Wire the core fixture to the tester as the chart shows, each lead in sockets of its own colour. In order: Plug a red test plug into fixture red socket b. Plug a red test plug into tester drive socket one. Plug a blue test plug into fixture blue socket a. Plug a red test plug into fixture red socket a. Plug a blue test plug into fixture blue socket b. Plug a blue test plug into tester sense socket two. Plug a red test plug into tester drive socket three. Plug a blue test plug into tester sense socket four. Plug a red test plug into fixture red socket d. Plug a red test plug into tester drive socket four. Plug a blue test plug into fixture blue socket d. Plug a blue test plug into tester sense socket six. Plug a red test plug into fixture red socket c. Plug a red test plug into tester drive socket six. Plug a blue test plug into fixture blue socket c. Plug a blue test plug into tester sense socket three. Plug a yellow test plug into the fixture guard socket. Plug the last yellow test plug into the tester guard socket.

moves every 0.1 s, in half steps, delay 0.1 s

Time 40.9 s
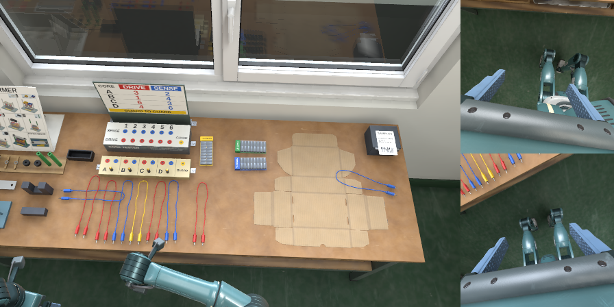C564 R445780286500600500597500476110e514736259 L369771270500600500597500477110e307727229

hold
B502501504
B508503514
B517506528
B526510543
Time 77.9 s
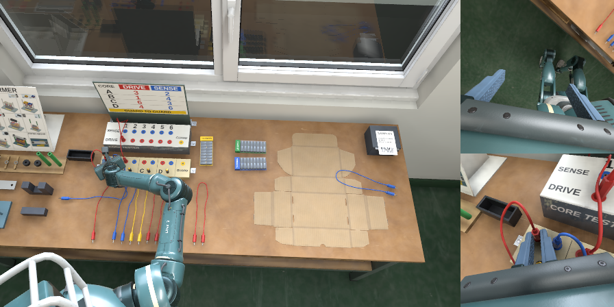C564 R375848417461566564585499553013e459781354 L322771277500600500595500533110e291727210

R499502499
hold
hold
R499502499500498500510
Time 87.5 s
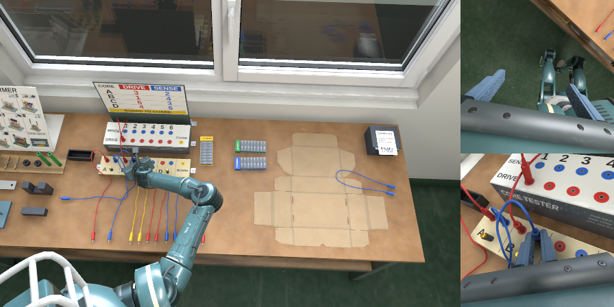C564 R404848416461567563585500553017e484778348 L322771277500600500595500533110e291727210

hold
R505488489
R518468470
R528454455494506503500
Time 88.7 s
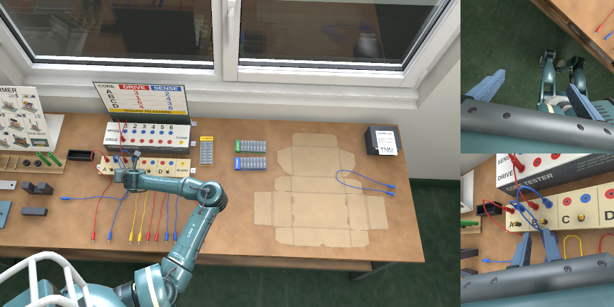C564 R400835397466581549594535507023e487771347 L322771277500600500595500533110e291727210

R433502472460540525500e448506520
R434504471461540524500e451508517
R433502472461540524500e451510514
R434502471461538524500
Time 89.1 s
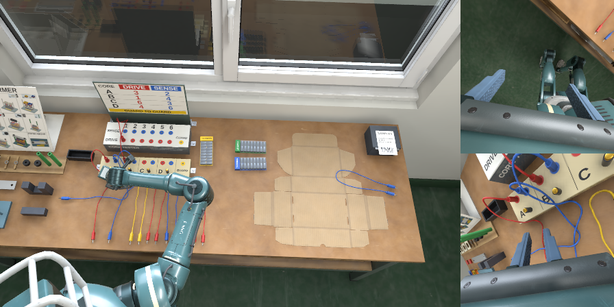C564 R386835391464587535583547469023e476772351 L322771278500600500595500533110e291727210

R433500472461540524500
R434500474461540524500
R431500474461540524500
R431502474461540524500
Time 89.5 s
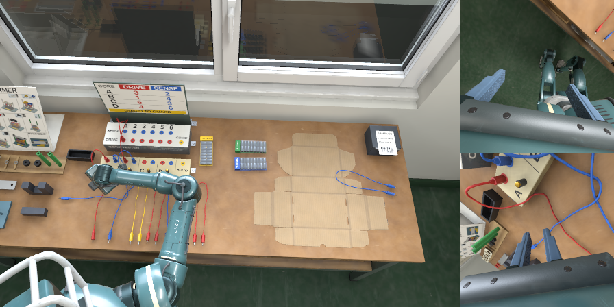C564 R372835385457588521560545434023e467776354 L322771277500600500595500533110e291727210

R431506474461540524500
R433510478463540525500
R434516479463540525500
R439524483462540522500
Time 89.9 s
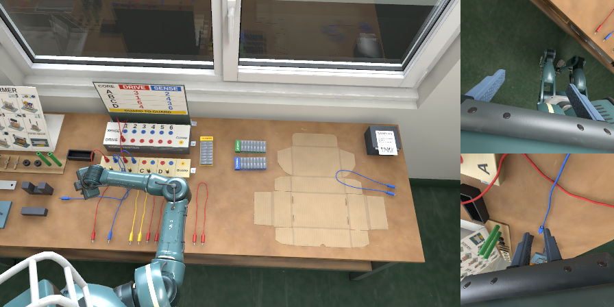C564 R357837380447584510530530409023e458782354 L322771277500600500595500533110e291727210

R446532487464538521500
R457534493469532521500
R472530498476524516500
R484522499485516510500
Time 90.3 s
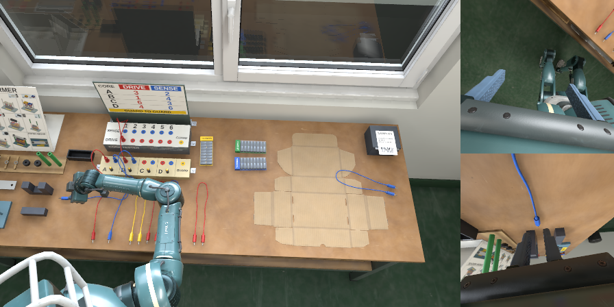C564 R345843377435576505498505400023e452792353 L322771278500600500595500533110e291727210

R494510500493508504500
hold
hold
hold
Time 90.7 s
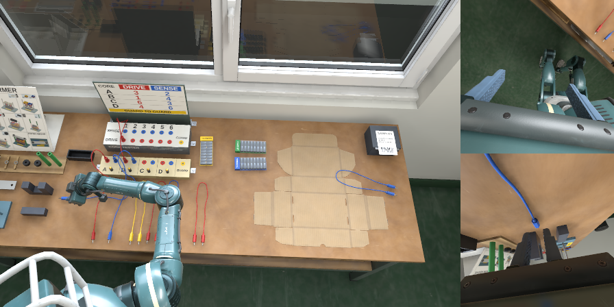C564 R344846377433574505493500400023e451793352 L322771277500600500595500533110e291727210

R483512503500498500500
R466526504500496500500
R463532504500494500500
R472530504
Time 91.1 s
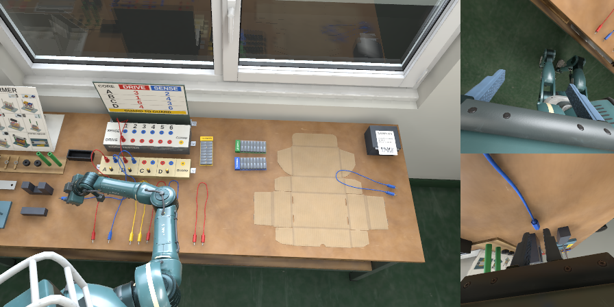C564 R339849377433574503495500400023e447795352 L322771278500600500595500533110e291727210

R480532503
R486532500
R492520500
hold
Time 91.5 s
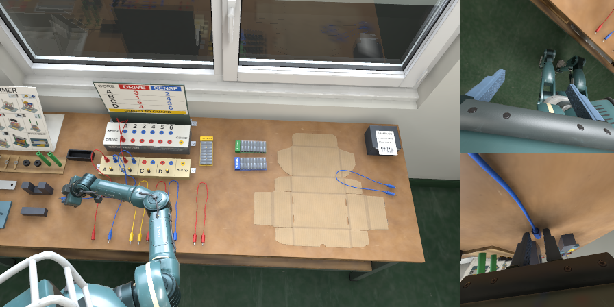C564 R336855378433574503496500400023e441799349 L322771278500600500595500533110e291727210

hold
R500502500
R500502500501500499477
hold
hold
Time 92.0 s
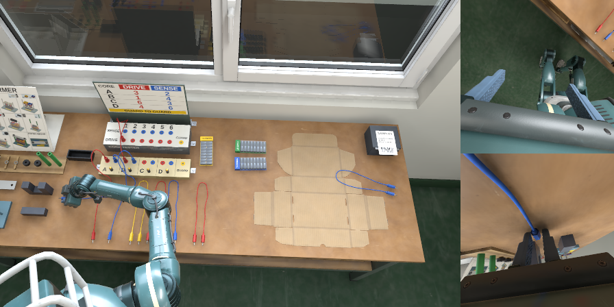C564 R335855377433574503496500400015e440799349 L322771277500600500595500533110e291727210

hold
R501500501
R511484503507494493500
R523464502515486484500
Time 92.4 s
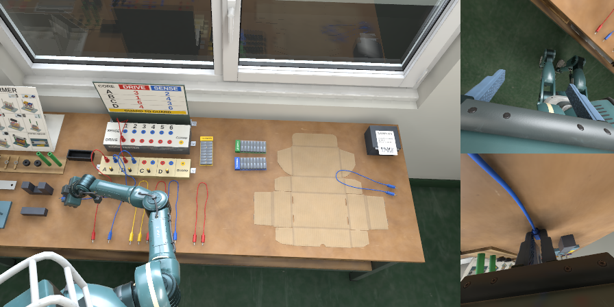C564 R336855377434575503497501400013e440799349 L322771277500600500595500533110e291727210

R531440502522478477500
R540430507525472471500e509422517
R549422518529468467500e506416514
R553422525532466464500
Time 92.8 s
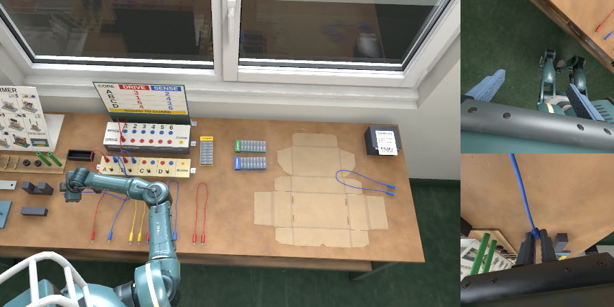C564 R343843379447585506515516402013e443788353 L322771278500600500595500533110e291727210

R556424537532466464500
R558426546532468464500
R557432556532468464500
R557436562533466465500
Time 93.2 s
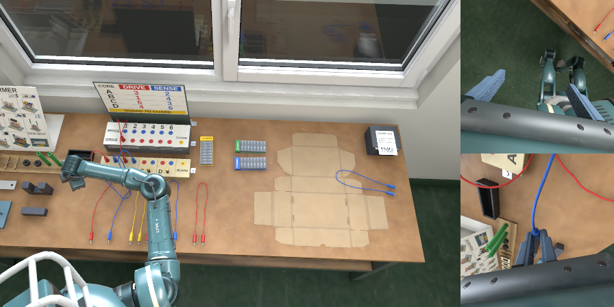C564 R355826387468593517544530415013e443772354 L322771278500600500595500533110e291727210

R561446566533466465500
R564454572533468465500
R567464577532468464500
R569474579532468464500
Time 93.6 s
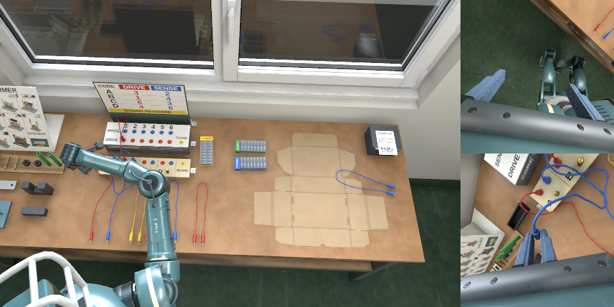C564 R368815402486593533570533437013e444763353 L322771277500600500595500533110e291727210

R572484581533468465500
R570490583533466465500
R570494583533466465500
R567494583533468465500
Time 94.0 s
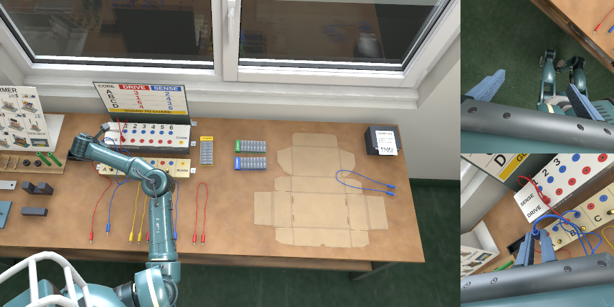C564 R383812419499585553590524464013e448759353 L322771278500600500595500533110e291727210

R566494582533468465500
R564496577532468467500
R557508571523476475500
R548524562516484483500
